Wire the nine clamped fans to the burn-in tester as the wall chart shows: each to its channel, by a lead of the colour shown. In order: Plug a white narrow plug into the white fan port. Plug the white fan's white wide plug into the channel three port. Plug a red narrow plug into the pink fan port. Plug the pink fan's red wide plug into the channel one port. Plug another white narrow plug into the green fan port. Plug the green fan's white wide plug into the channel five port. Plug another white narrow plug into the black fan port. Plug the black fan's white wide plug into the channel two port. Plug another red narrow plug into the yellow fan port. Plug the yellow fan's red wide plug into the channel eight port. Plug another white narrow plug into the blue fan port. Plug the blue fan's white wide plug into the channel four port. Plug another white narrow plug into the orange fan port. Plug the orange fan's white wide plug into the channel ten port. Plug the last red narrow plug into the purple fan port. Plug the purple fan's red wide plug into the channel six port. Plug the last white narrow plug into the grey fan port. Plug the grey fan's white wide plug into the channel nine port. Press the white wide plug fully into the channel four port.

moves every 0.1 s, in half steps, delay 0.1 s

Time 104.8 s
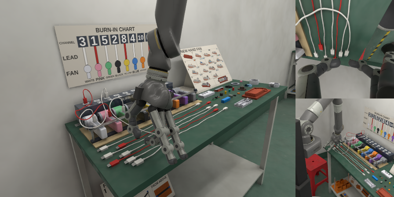C519 R490570352471594481569506428020t500477658i530621661m500520660r470625656e540410357

R501530493494508495500i500505496
R503514497497504497500i500503497
R501504498498500499500
Ri500505496
Ri500505496
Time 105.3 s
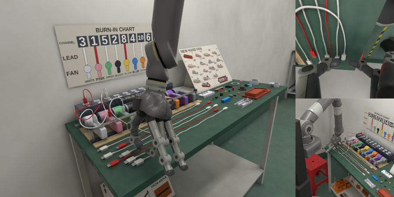C519 R491576350474594478565500424020t500477658i530620661m500521660r470625657e534416356

hold
R500502500
R500508500
R500518500
R499526502500498500500
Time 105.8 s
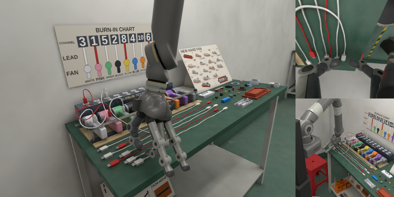C519 R490577350474594478565500424020t500477658i530625657m500521660r470625657e534417356

R500528500
R500524500502498501500
R500518500
R499512502
R500508500
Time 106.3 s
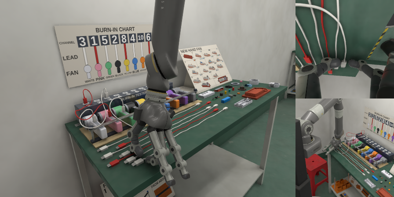C519 R490584350474594478566500425020t500477658i530625657m500521660r470625657e533423360

R501506498
R501506498
hold
Rt500501501m500498500
Rt500504501m500495500
hold
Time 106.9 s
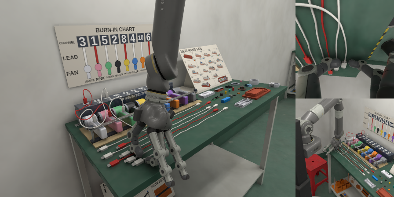C519 R490584351474594478566501425019t500478657i530625657m500520660r470625657e534424361

Rt500504501m500495500
Rt500498500m500495500
Rt500498500m500495500
Rm500495500
Rm500495500
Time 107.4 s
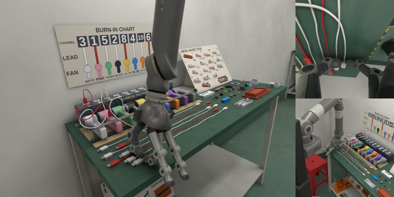C519 R490584351474594478566501425010t500479657i530625657m500512660r470625657e534424361

Rm500495500
Rt500501501m500499500
Rt500504500i500498502m500497498r500498502
Rt500506499i500493506m500494497r500493506
Rr500492507
R501504498i500492506r500492507
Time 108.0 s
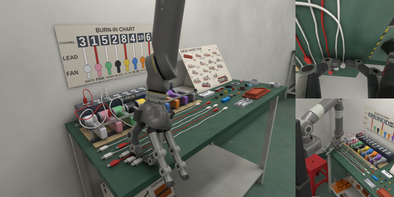C519 R490584351474594478566501425008t500479657i530623659m500511660r470623658e534424361

R501500498i500492506r500492506
R503494497i500492506r500492506
R503488497i500492505r500493505
R501480498i500492505m500494497r500494504
R500476500t500503499m500495498r500499501
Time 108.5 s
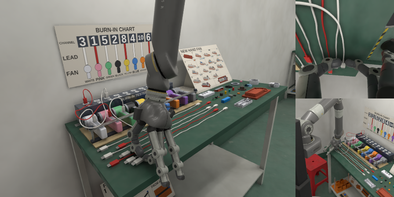C519 R490583350474594478566501425008t500479658i530611668m500511661r470611668e534422360

R499480502r500502498
R500486500i500501499r500504497
R500492500i500503498r500504497
Rr500500499
hold
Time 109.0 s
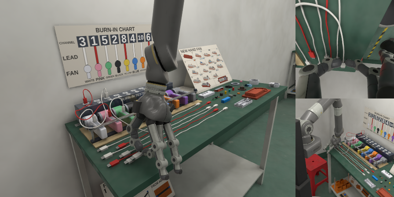C519 R490578350474594478566501425008t500479658i530607670m500511661r470612667e534418357

R500500500i500502499
Rt500504498i500502499m500495497
R499490504503498500500t500505497i500498501m500492495r500496503
R495478509506496502500i500494504r500494504
R490456518513492506500t500506497i500492505m500491495r500492504
